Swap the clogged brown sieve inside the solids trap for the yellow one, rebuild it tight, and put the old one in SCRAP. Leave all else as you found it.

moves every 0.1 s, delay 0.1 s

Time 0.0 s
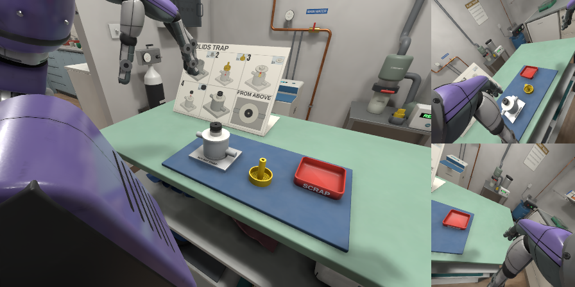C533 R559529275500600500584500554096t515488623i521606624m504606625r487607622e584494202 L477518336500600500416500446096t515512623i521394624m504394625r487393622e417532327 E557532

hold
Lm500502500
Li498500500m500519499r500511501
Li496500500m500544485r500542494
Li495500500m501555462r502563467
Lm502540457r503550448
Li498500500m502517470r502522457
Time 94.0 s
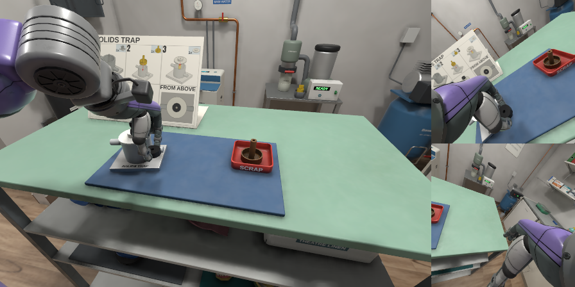C535 R562528278500600500573500568096t515488623i521606624m504606625r487607622e608499227 L465557335500600500497500400015t515476624i516435625m506457567r490459558e392514287 E522534

L483485519500465500500m500500497r500499498
L483487518500466501500
L483487519500465501500
L484488518500466501500m500499499r500499499
L484489518500466501500
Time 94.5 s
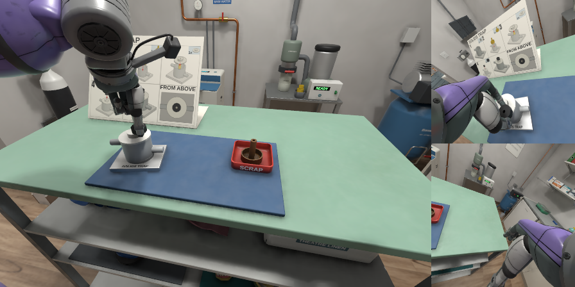C535 R562528278500600500573500568096t515488623i521606624m504606625r487607622e608499227 L456549345500600500557500418015t515476624i516435625m506456564r490458556e401502292 E522534

L485493516500469500500
L487498514500474500500e519483505
L491504509501483501500e514486502
L496508504501492501500e507492500
L498508501
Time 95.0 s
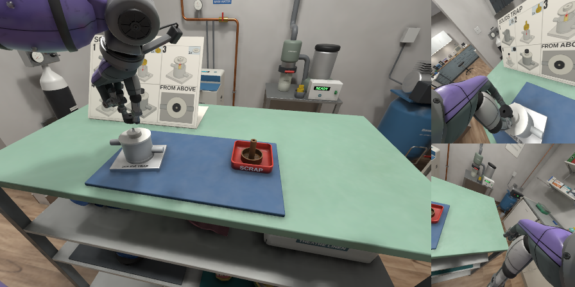C535 R562528278500600500573500568096t515488623i521606624m504606625r487607622e608499227 L450549351500600500584500446015t515476624i516435625m506456563r490458556e409495294 E522534

L499503501500499500500
hold
hold
L500502500
L500504501
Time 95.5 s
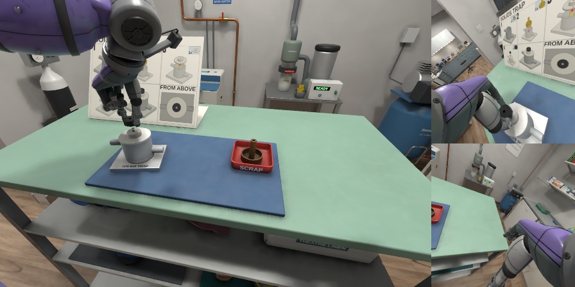C535 R562528278500600500573500568096t515488623i521606624m504606625r487607622e608499227 L450550351500600500585500447015t515476624i516435625m506456563r490458556e410495295 E522534

L500506501
L500506500
L500505499
L500504500
L500503500
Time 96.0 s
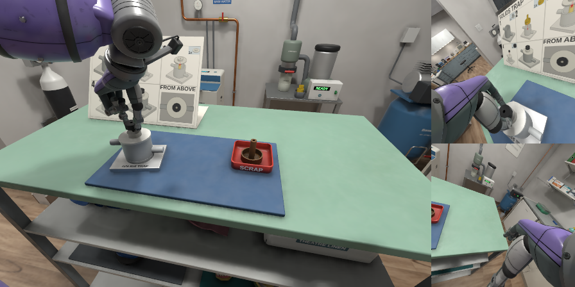C535 R562528278500600500573500568096t515488623i521606624m504606625r487607622e608499227 L450553351500600500585500447015t515476624i516435625m506456563r490458556e410496295 E522534

hold
Lt503489498m500499499r500499500
hold
L500500500500504500500
L500500501500523500500
L500501501500544500500
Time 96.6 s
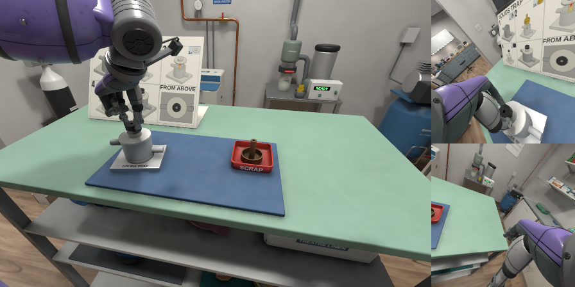C535 R562528278500600500573500568096t515488623i521606624m504606625r487607622e608499227 L450553351500600500581500442016t516476624i515435625m506455562r490457556e406497293 E522534

L499501500500555499500
L500500500500557500500
L500501500500556500500t499488497
L500501500500557500500
L499501499500557500500
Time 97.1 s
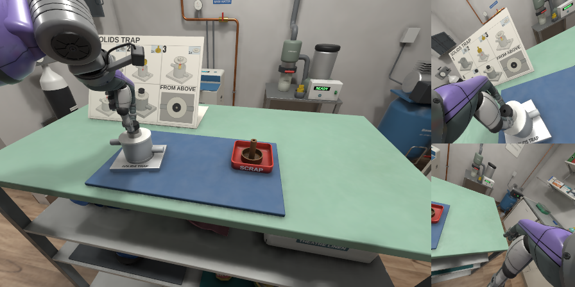C535 R562528278500600500573500568096t515488623i521606624m504606625r487607622e608499227 L450553351500600499496499400016t517475624i515435625m506455562r490457556e387517282 E522534

L499501500500555500500
L499501500500554500500t498490498
L499500500500554500500
L498501500499554500500
L498501500499554500500t498492498i501512497e520480522
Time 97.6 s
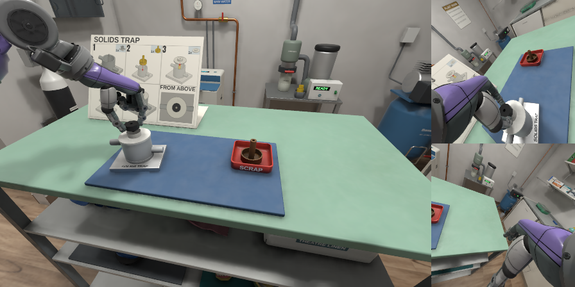C535 R562528278500600500573500568096t515488623i521606624m504606625r487607622e608499227 L450553351499600501414500450015t517474624i515434625m506455562r490457556e387519283 E522534

L499500501499539500500t499497499i501506499
Lt500501500i500501500
L499501500499489500500t500502500i501500500
L499501499499464500500t499502500i500499500
L499500499499450500500t499503500i500499499
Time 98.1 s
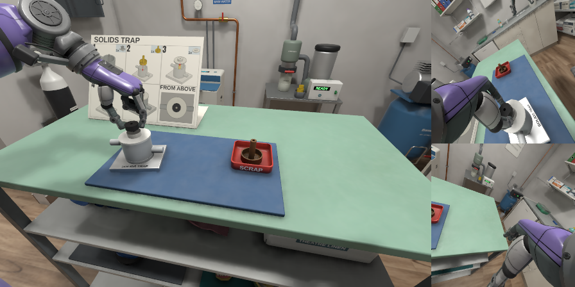C535 R562528278500600500573500568096t515488623i521606624m504606625r487607622e608499227 L450554351500600500403500477017t518475624i515431626m506455562r490457556e388518285 E522534

L501499499500447500500t500504500i500498499
L501499500500445500500t500502500i500498499
L501500500500446500500i500498500e500498499
L501500500500444500500t499501500i500498500m500501505r500502504
L501499500500443500500t498501500m500502507r500501505
